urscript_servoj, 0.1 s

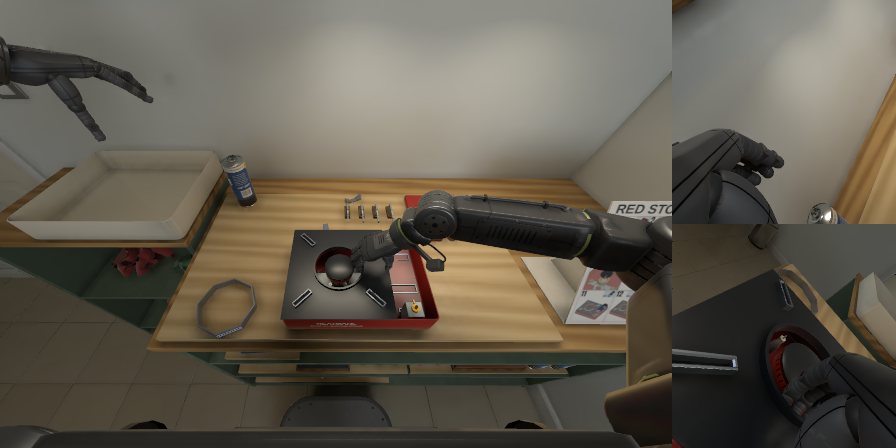R joints 83 52 -96 121 91 -49 -27, 410 -87 102, 8 -4 -100, 0 100 -4, 52, tips 11 5 106, 17 69 105, 3 69 105, -10 72 102, -23 67 92. L joints 143 76 -118 94 118 -59 -16, 523 361 407, 26 -16 -95, -81 50 -31, 81, tips 13 10 103, 18 -89 104, 3 -90 105, -11 -90 102, -24 -88 86. Torso joints 747. Base. Head 0 48. Camera 132 1 566, 67 0 -74, 0 -100 0
servoj([1.4506, 0.9145, -1.6815, 2.1061, 1.5939, -0.8507, -0.4756]) # right
rq_move(90) # right
set_thumb([0.011, 0.005, 0.106]) # right
set_index([0.017, 0.069, 0.105]) # right
set_middle([0.003, 0.069, 0.105]) # right
set_ring([-0.010, 0.072, 0.102]) # right
set_little([-0.023, 0.067, 0.092]) # right
servoj([2.4980, 1.3281, -2.0638, 1.6397, 2.0513, -1.0364, -0.2709]) # left
rq_move(0) # left
set_thumb([0.013, 0.010, 0.103]) # left
set_index([0.018, -0.089, 0.104]) # left
set_middle([0.003, -0.090, 0.105]) # left
set_ring([-0.011, -0.090, 0.102]) # left
set_little([-0.024, -0.088, 0.086]) # left
set_torso([0.747])
set_base([0.000, 0.000, 0.0000])
set_head([-0.0005, 0.8362])

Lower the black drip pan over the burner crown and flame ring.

servoj([1.4460, 0.9186, -1.6792, 2.1057, 1.5999, -0.8419, -0.4850]) # right
rq_move(6) # right
set_thumb([0.005, -0.015, 0.100]) # right
set_index([0.017, 0.082, 0.104]) # right
set_middle([0.003, 0.081, 0.104]) # right
set_ring([-0.010, 0.087, 0.101]) # right
set_little([-0.021, 0.066, 0.093]) # right
servoj([2.4975, 1.3277, -2.0637, 1.6386, 2.0519, -1.0365, -0.2718]) # left
set_base([0.000, 0.000, -0.0002])
